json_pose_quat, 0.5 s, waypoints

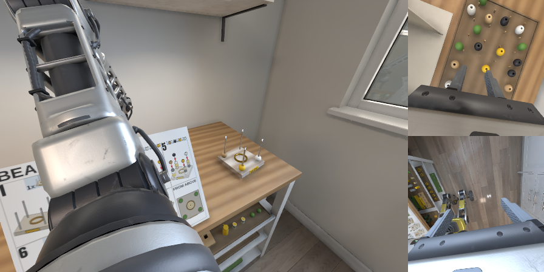R 305 -352 446, 0 0 -100, 0 -100 0, 110. L -23 642 121, -40 -5 -91, -12 99 0, 42. Base. Head 62 30. Camera 83 80 466, 41 77 -50, 88 -47 0
{"right": {"position": [0.305, -0.352, 0.446], "rotation": [0.000, 1.000, 0.000, 0.000], "gripper": 0.110}, "left": {"position": [-0.023, 0.642, 0.121], "rotation": [0.206, 0.061, -0.977, 0.015], "gripper": 0.042}, "base": [0.000, 0.000, 0.000], "head": [1.080, 0.518]}

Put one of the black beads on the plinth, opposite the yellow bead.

{"left": {"position": [-0.102, 0.631, 0.082], "rotation": [0.202, 0.214, -0.955, 0.045]}, "base": [0.001, 0.000, 0.000], "head": [1.078, 0.519]}
